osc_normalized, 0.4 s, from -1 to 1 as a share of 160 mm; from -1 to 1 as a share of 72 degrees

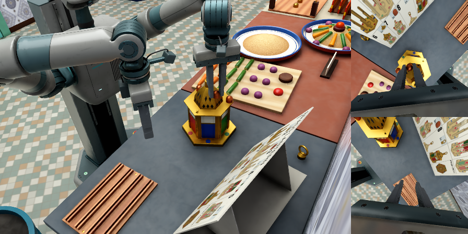R 604 -220 240, 0 0 -100, 82 -58 0, 42. L 642 48 209, 1 0 -100, -61 -79 -1, 22. Base. Camera 1076 -572 794, -53 52 -67, 75 66 -8

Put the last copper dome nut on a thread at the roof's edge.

[-0.001, -0.003, 0.000, 0.000, 0.000, 0.000, 0.34, -0.168, -0.177, -0.025, 0.001, 0.003, -0.043, 0.99, 0.000, 0.000, 0.000]
